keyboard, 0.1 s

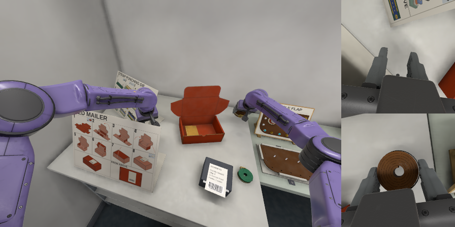R 440 545 613, 14 86 49, 96 0 -28, 64. L -120 502 469, -11 96 24, 93 0 38, 35. Base. Head -2 42. Camera 632, 0 67 74, 100 0 0

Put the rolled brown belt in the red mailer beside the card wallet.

R> a6 r9 s11 q1 x11
